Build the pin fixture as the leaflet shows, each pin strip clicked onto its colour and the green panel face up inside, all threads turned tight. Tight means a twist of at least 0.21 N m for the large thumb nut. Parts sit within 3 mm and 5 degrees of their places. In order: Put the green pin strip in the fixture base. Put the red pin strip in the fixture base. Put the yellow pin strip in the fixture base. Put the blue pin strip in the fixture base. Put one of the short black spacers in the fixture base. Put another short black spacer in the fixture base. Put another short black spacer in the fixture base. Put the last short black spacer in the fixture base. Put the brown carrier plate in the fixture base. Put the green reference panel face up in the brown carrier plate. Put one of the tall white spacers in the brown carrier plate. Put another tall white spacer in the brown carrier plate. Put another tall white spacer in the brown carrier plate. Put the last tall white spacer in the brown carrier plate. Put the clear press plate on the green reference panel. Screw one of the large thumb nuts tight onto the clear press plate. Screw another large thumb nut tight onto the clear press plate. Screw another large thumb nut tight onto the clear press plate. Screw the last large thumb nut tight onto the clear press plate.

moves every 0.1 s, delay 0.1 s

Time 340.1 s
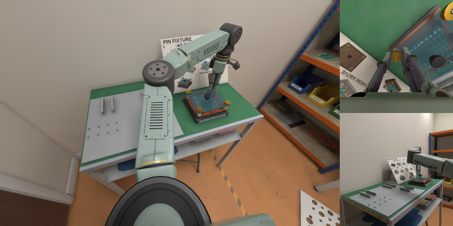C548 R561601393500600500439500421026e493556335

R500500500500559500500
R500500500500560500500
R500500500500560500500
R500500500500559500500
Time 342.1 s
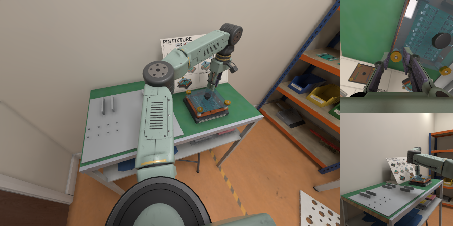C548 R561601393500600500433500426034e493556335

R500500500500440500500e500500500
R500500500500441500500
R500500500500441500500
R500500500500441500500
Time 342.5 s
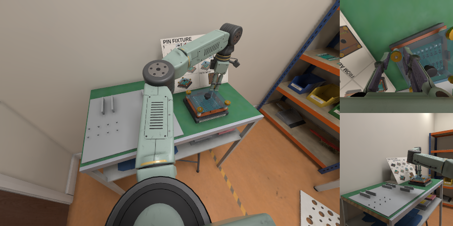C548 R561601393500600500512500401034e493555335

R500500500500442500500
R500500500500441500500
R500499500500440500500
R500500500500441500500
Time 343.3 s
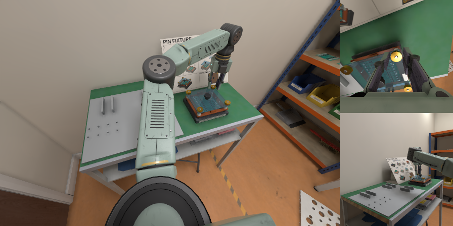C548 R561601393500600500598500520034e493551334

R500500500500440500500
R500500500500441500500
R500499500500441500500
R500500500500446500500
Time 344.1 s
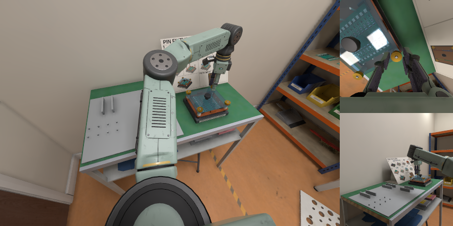C548 R561601393500600500521500598034e494547333

hold
R500500500500500500466
R500500500500501500500
R500500500500504500500
R500500500500515500500
R500500500500528500500
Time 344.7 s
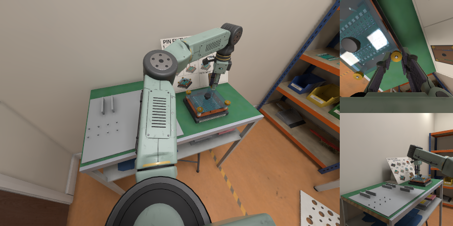C548 R561601393500600500525500597026e494548333

R500500500500543500500
R500500500500553500500
R500500500500557500500
R500500500500558500500
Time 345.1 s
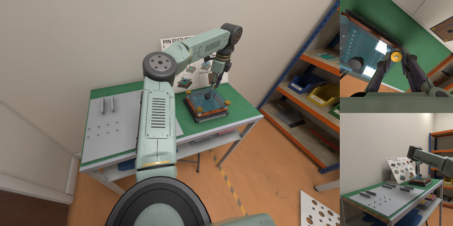C548 R561601393500600500578500563025e493550334

R500500500500558500500
R500500500500560500500
R500500500500559500500
R500500500500559500500
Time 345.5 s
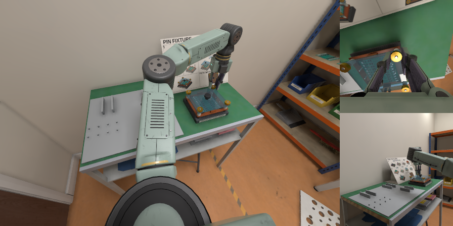C548 R561601393500600500599500486025e493552334

R500500500500560500500
R500500500500559500500
R500500500500559500500
R500500500500558500500
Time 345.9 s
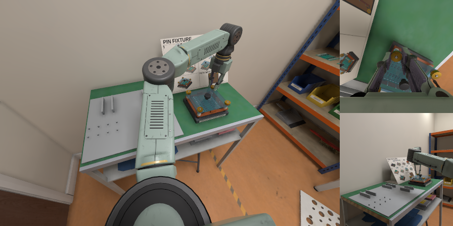C548 R561601393500600500556500417025e493554335

R500500500500560500500
R500500500500559500500
R500499500500559500500
R500499500500559500500
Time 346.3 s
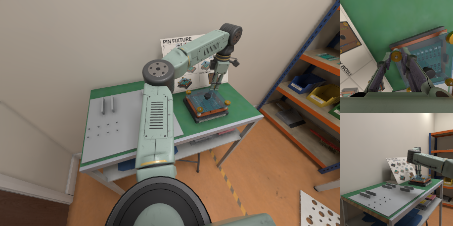C548 R561601393500600500477500403025e493556335

R500499500500561500500
R501500499500561500500
R500500499500561500500
R499500499500558500500
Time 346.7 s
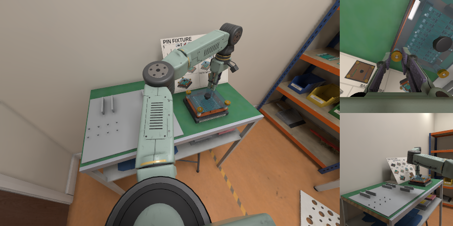C548 R561601393500600500412500452026e493557336

R499500501500551500500
R500500501500540500500
R500500499500523500500
R499500500500509500500
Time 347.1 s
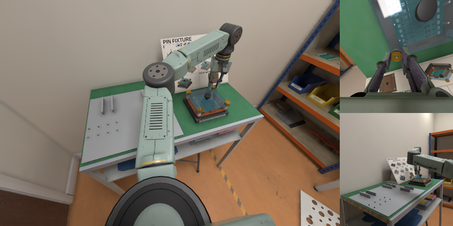C548 R561601393500600500401500514026e493558336

R499500500
hold
R499500500500501501535
R499499500
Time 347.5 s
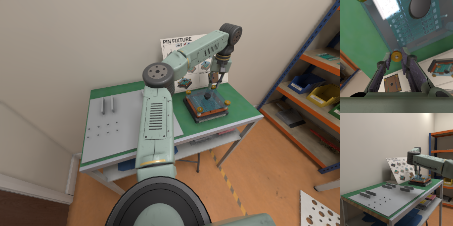C548 R561601393500600500401500517025e493558336

hold
R501499500
R501498500
R500490500
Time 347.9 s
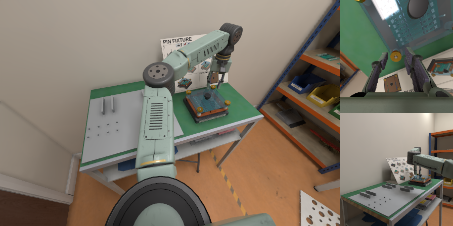C548 R561601393500600500402500518052e494557336

R500480499
R499468496
R497460490
R492455481
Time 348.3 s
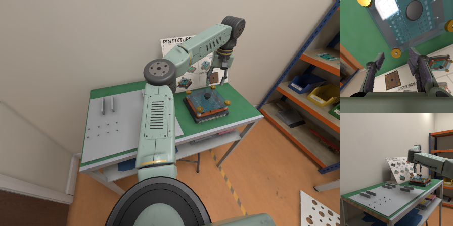C548 R561592392500600500402500518060e494551334

R488453472
R484458463
R482464456
R482476457
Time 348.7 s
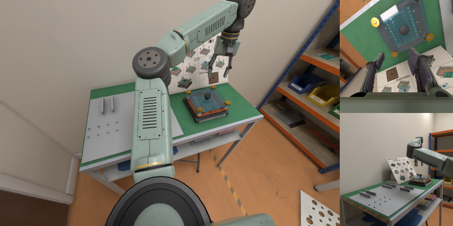C548 R555573379500600501402499518060e484542330

R486488466
R491496476
R494499485
R497500493
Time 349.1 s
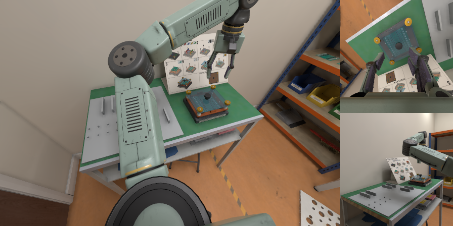C548 R550568367499600501402499518060e475540327

R499501498
hold
hold
hold
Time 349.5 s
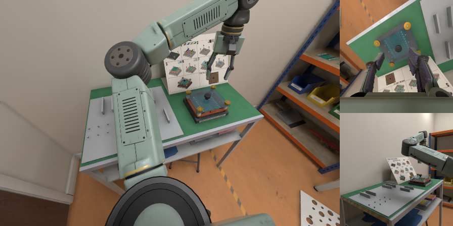C548 R550568365499600500402499518060e475541327

hold
hold
hold
hold
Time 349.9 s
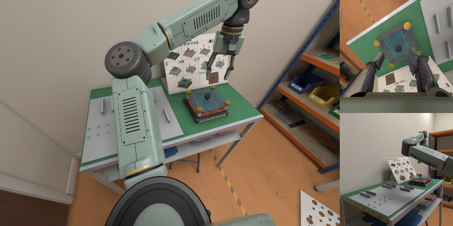C548 R550568365499600500402499518060e475541327

hold
hold
hold
hold
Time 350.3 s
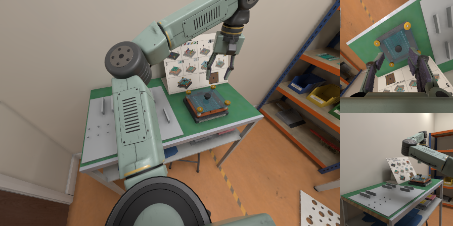C548 R550568365499600500402499518060e475541327

done
